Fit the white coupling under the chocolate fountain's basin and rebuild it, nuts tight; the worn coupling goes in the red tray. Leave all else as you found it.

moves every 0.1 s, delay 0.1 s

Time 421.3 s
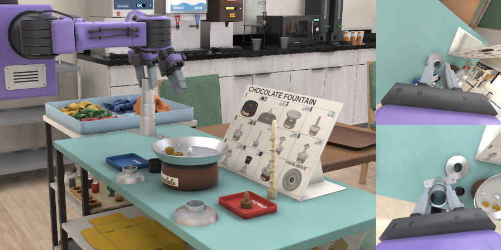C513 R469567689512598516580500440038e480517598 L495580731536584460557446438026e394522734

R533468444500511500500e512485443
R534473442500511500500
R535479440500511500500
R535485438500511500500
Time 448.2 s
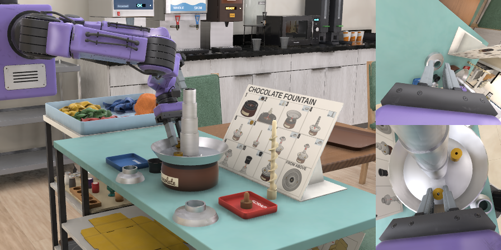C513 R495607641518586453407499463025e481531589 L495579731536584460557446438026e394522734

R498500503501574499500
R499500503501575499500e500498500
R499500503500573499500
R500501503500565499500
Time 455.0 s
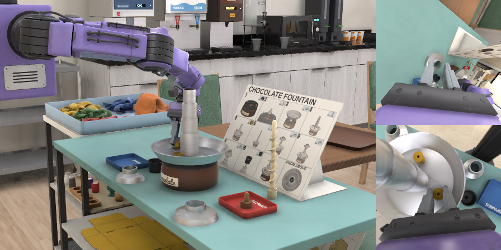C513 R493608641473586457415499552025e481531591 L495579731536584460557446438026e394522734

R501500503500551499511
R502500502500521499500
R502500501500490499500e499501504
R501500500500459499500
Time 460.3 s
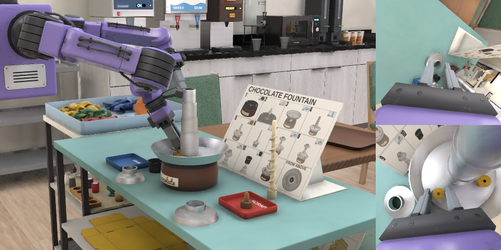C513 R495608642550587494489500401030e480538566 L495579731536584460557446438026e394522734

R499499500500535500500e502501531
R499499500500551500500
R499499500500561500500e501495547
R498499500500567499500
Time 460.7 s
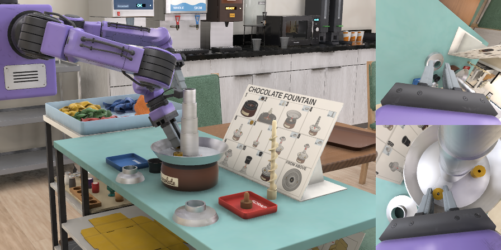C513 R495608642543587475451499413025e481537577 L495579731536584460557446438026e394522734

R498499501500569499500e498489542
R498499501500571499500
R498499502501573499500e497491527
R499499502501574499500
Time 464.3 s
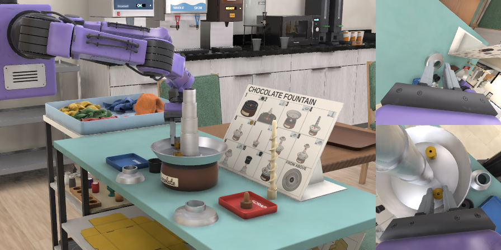C513 R494608641489586451402499521025e480533591 L495579731536584460557446438026e394522734

R500501503500563499500
R501501502500554499500
R501501502500533499511
R502501501500505499500
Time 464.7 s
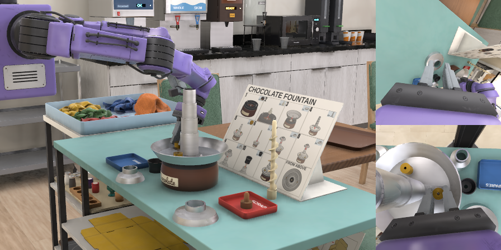C513 R493608641461586469437499577025e481532587 L494579731536584460557446438026e394522734

R503500501500475499500e497504509
R502499501500452500500
R501498500500437500500
R501498500500430500500e498504508
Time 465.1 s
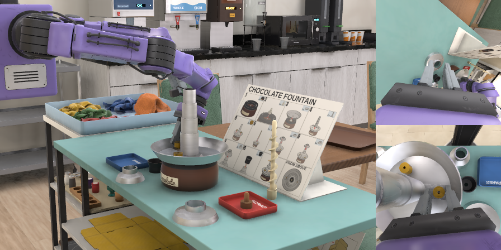C513 R494608642470587460419499558036e480533591 L495580731536584460557446438026e394522734

R502499500499428499500
R503499500499427499500e501510487
R503499501500427499500
R502499501500427500500e501516467
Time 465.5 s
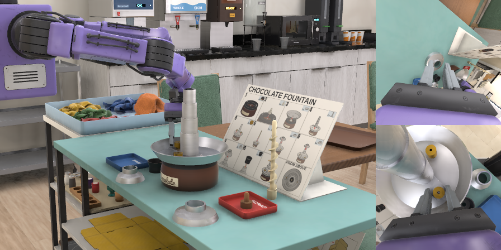C513 R495608642509587451402500481036e481535588 L495580731536584460557446438026e394522734

R501499501500428500500
R501500501499428499500e499515452
R501500502500433499500
R501501501500443499500e496508454
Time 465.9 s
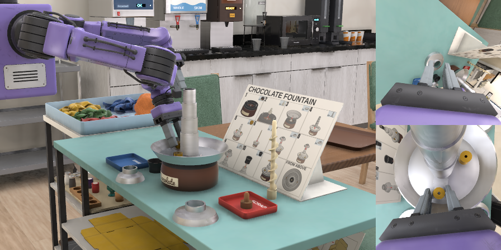C513 R495608642541587473446500416036e481540574 L495579731536584460557446438026e394522734

R501500501500458499500
hold
hold
R500500501500497500500
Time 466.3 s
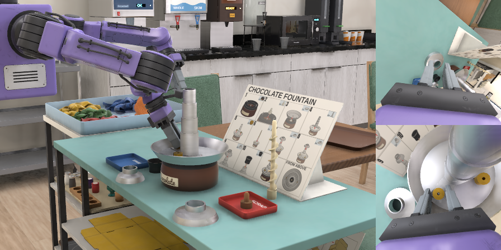C513 R495608642550587494488500401036e480540565 L495579731536584460557446438026e394522734

hold
hold
R500500499500511500477
R500499499500522500500
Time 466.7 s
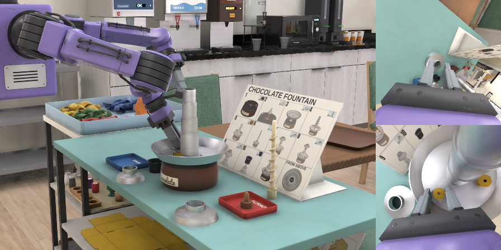C513 R495608642550587495489500401036e480540565 L495579731536584460557446438026e394522734

R499499499500533500500e502502529
R499499500500538500500
R499499500500540500500
R499499500500541500500e500498532
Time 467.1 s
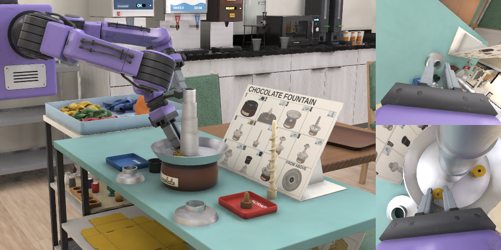C513 R495608642545587478455500410025e481540574 L495580731536584460557446438026e394522734

R499499500500541500500
R499499501500541500500
R499499501500541500500
R499500501500541500500e499492523
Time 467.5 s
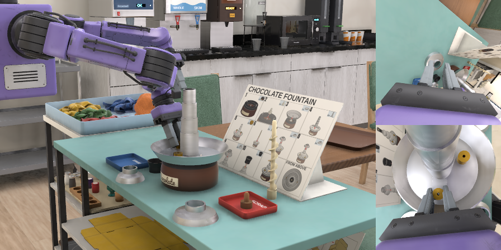C513 R495608641530587460420500440025e481538583 L495579731536584460557446438026e394522734

R499500501500542500500
R499500502500542500500
R500500502500541500500e498495514
R500500502500541500500
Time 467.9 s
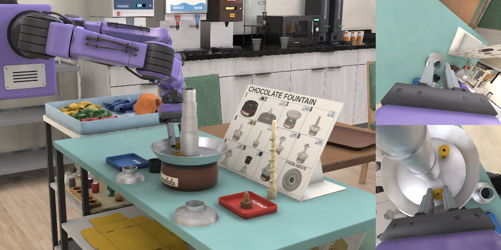C513 R494608641509586451402500482025e480535589 L495579731536584460557446438026e394522734

R500500502500541500500
R500500502500542500500e500495505
R500500503500542500500
R501500503500542499500e501498498
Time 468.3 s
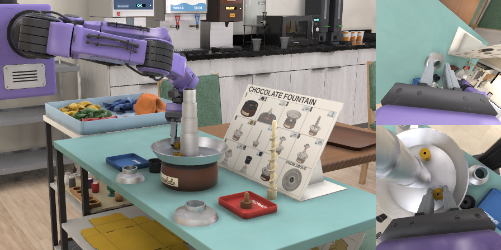C513 R494608641486586452404500528025e480534591 L494579731536584460557446438026e394522734

R501500503500542499500
R501500503500542499500
R501500503500541499500e503500486
R502500503500536499511
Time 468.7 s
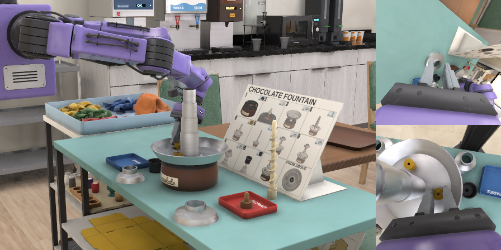C513 R493608641466586463426500567025e481533589 L494579731536584460557446438026e394522734

R502500502500514500500
R502500501500490500500
R501499500501475500500
R500499500500471499500e498501511
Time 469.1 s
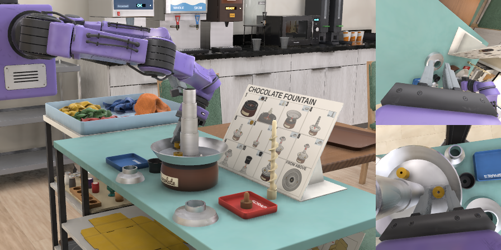C513 R494608642462586467434500576036e481533589 L495580731536584460557446438026e394522734

R500499500500473500500
R501500500500474500500
R501500500500475500500e498503505
R501499500500472500500
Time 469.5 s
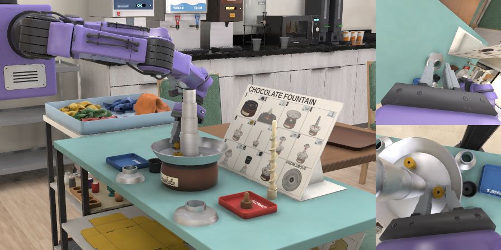C513 R494608642474587457415500552036e480533591 L495579731536584460557446438026e394522734

R501499500500459500500e499505501
R501499500500443500500
R501500500500431499500e501510486
R502499500500426499500
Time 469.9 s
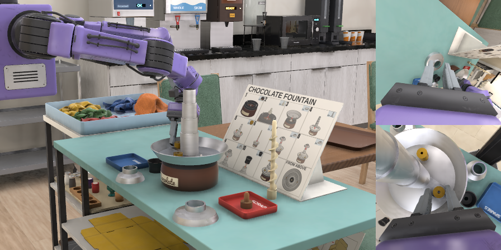C513 R494608642497587450400499506036e480535590 L495580731536584460557446438026e394522734

R502499501500424499500e501517467
R502499501499424500500
R501500502499424500500e498517450
R501500502500426499500
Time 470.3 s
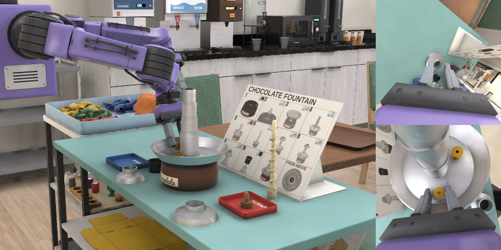C513 R495608642535587465430500429036e481540578 L495579731536584460557446438026e394522734

R501500501500434499500
R501500501500448499477e495501454
R501500501500475499500
R500500500500503499500
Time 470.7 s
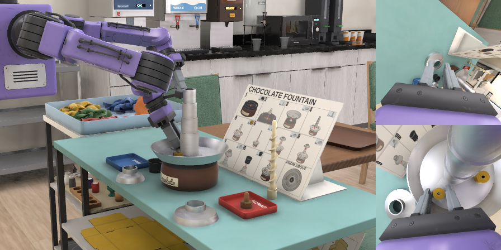C513 R495608642550587496492500400026e479541563 L495579731536584460557446438026e394522733

R500500500500524500500
R500500500500535500500
R500500500500540500500e502502534
R500500500501540500500
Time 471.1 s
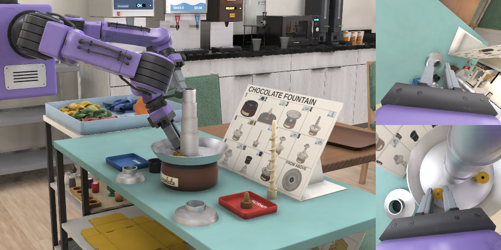C513 R495608642548587485472499404025e480541570 L495580731536584460557446438026e394522734

R500500500501535500500
R500500500501527500500
R500500501501520499500
R500500501500517499500e499501512
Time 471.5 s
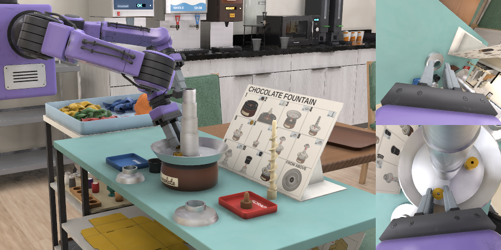C513 R495608642540587470441499419027e480540577 L495579731536584460557446438026e394522734

R500500501500516500500
R500500501500516500500
R501500500501523500500
R500500500500531500500
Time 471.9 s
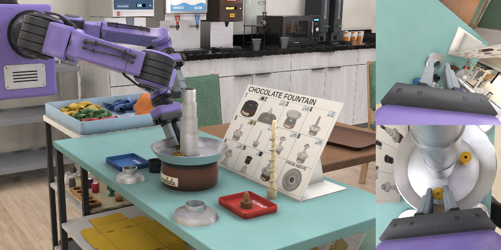C513 R495608641535587464428499431027e480540581 L495579731536584460557446438026e394522734

R500500500500537500500e500492521
R500500501500540500500
R500500501500540499500
R499500502501542499500e499493516
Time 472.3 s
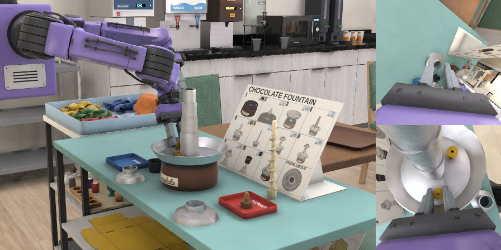C513 R494608641518587453408499462026e480537587 L495579731536584460557446438026e394522734

R500500501500543499500
R500500501500542499500
R501500501500534499500
R501500501500525499500e499499503
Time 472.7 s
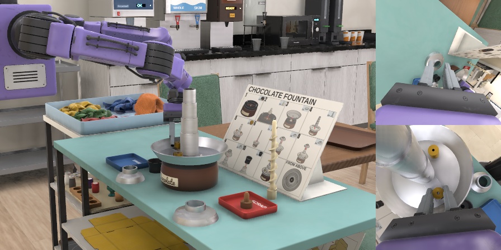C513 R494608641496586450400499507027e480535591 L495579731536584460557446438026e394522734

R501500500500518499500
R501500500500515500500
R501500500500514500500
R501500500500515500500
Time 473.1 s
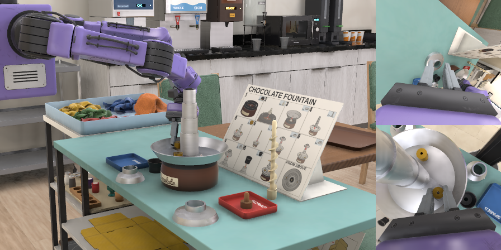C513 R494608641486587452404500527025e480535591 L495579731536584460557446438026e394522734

R501500500500524500500
R500500501500531500500e501499496
R500500501500532499500
R500500500500526499500
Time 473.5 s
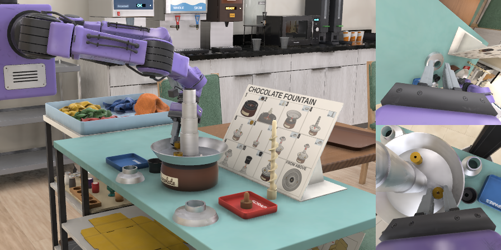C513 R494608642475587456412499548027e480534590 L495579731536584460557446438026e394522734

R500500500500520499500
R500500500500516500500
R501500500500515500500
R501500500500516500500
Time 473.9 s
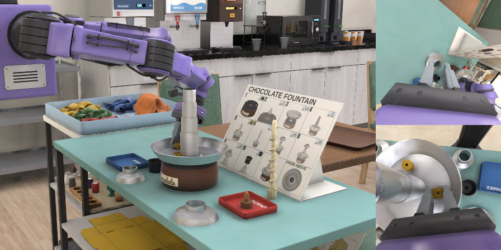C513 R493608642467587463425500566027e481534589 L495579731536584460557446438026e394522734

R500500500500521500500
R500500500500523500510e502501490
R500500500500509500509
R501499500500487500500
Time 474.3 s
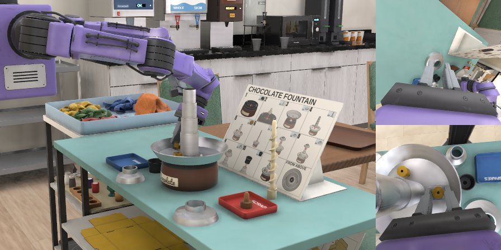C513 R494608642460587471441500581037e481534586 L495579731536584460557446438026e394522734

R501499500500461500500e497503517
R501499500499443500500
R501499500499433500500e496506512
R502499500499428500500
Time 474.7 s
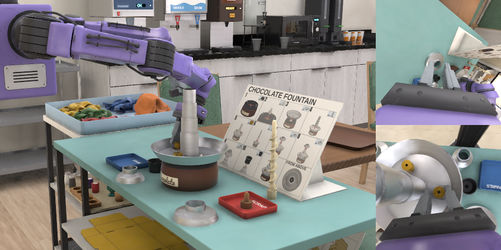C513 R494608642475587457414500551036e480534591 L495580731536584460557446438026e394522734

R502499500500427500500e500509492
R502499500500427500500e501513481
R502499501500427499500
R502499502500427499500e500517463
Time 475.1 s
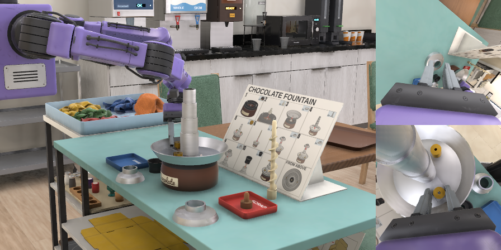C513 R495608641514587452404499471036e480538586 L495580731536584460557446438026e394522734

R501499502500427499500
R501500501500430499500e497514450
R501500501500438499500
R501501501499450499500
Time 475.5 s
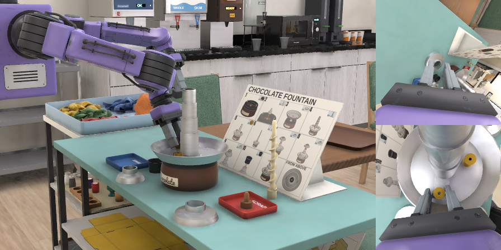C513 R495608642544587478454500411036e480542571 L495579731536584460557446438026e394522734

R501500501499467499500e497501472
hold
hold
hold
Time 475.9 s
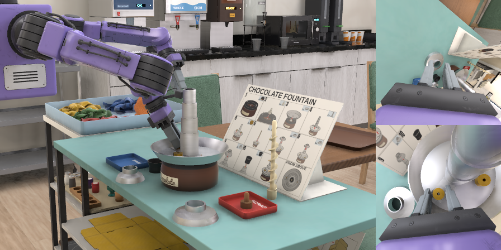C513 R495608642550586494489500401036e479542564 L495579731536584460557446438026e394522734

hold
hold
R500500499500511500477
R500500499500523500500
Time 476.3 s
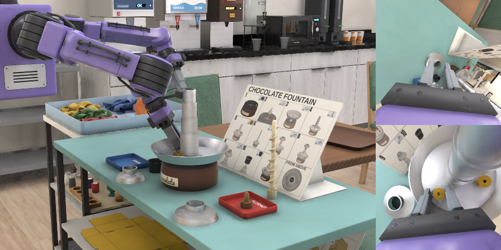C513 R495608642550586493488500401027e479542565 L495579731536584460557446438026e394522734

R500499500501533500500e502502528
R500499500500538500500
R499499500501540500500
R499499500501541500500e501497531
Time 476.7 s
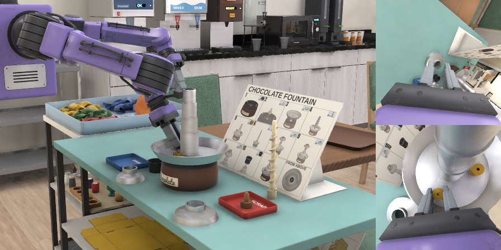C513 R495608642544587475452499412027e480542574 L495579731536584460557446438026e394522734

R499499501501535500500
R500499501501527500500
R500499501501519499500
R500499501500516499500
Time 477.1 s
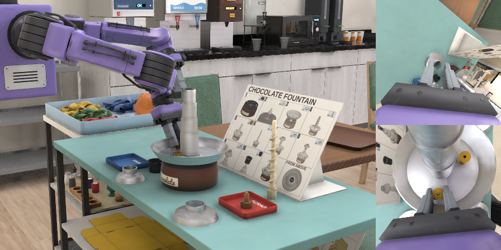C513 R495608641533587463426500433027e480541580 L495579731536584460557446438026e394522734

R500500501500514499500
R500500501500516500500e499498510
R500500501500523500500
R500500501500531500500
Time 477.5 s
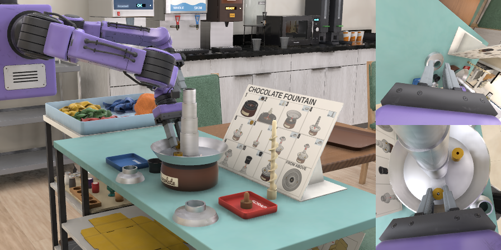C513 R494608641526587457415500448026e480540584 L495579731536584460557446438026e394522734

R500500501500537500500e499493517
R500500501501541499500
R500500502501543499500
R500500502501542499500e500493511
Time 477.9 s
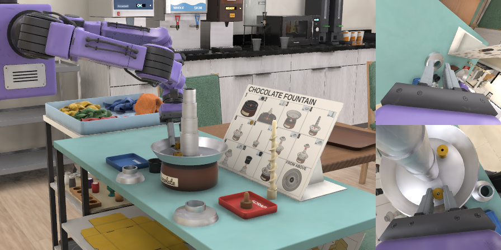C513 R494608641506586450401499486027e480537589 L495579731536584460557446438026e394522734

R501500501500535499500
R501500500500526499500
R501500500500519499500
R501500500500515500500
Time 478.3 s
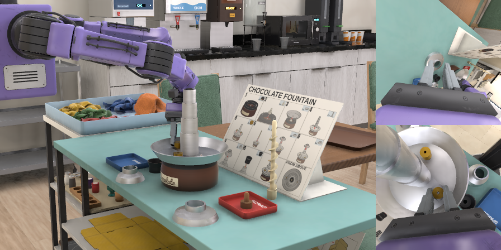C513 R494608641490587451402500520026e480535591 L495579731536584460557446438026e394522734

R501500500500514500500e500500501
R501500500500515500500
R501500500500522500500
R500500500500532500500e501499495
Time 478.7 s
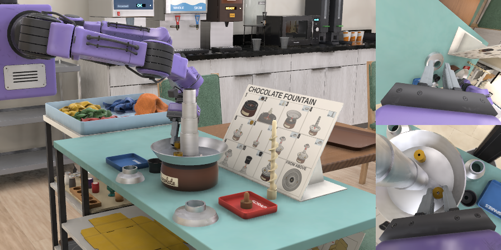C513 R494608642482586453406499535026e480535591 L495579731536584460557446438026e394522734

R500500501500540499500
R500500501500542499500
R500500500500535499500
R500500500500525500500e502500490
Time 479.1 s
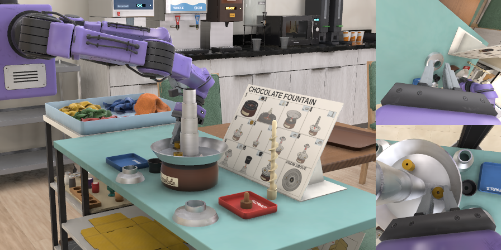C513 R493608642465586464429500570027e481534589 L495579731536584460557446438026e394522734

R500500500500517500500
R501500500500514500500
R501500500500513500500
R500500500500510500510
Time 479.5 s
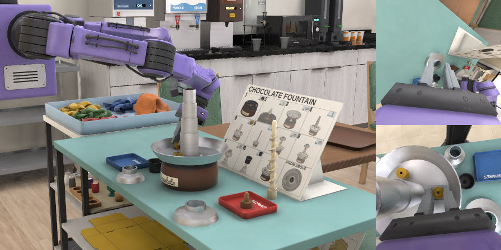C513 R493608642459586471443500582026e481534586 L495579731536584460557446438026e394522734

R501500499500495500500
R501499500500476500500e497503511
R501499500500454500500
R501499501500438500500e495505516
